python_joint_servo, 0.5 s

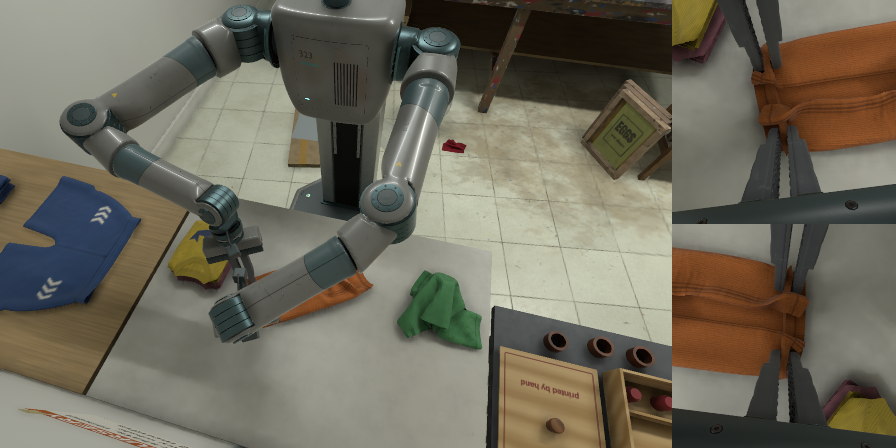R joints 86 35 -100 113 -112 69 54, 601 -103 19, 26 15 -96, 50 -87 0, 10. L joints 85 1 -98 48 -72 84 -105, 685 -47 19, -25 -15 -96, -49 87 0, 10. Torso joints 647. Base. Camera 878 220 875, -50 -15 -85, -25 97 -2
right.servo_j([1.501, 0.611, -1.747, 1.980, -1.961, 1.210, 0.934])
right.gripper.move(0.010)
left.servo_j([1.489, 0.018, -1.714, 0.846, -1.250, 1.472, -1.831])
left.gripper.move(0.010)
torso.move(0.647)
base.move(0.000, 0.000, 0.000)

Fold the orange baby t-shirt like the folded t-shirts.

right.servo_j([1.495, 0.606, -1.745, 1.977, -1.958, 1.207, 0.936])
right.gripper.move(0.005)
left.servo_j([1.487, 0.030, -1.715, 0.866, -1.251, 1.468, -1.825])
left.gripper.move(0.005)
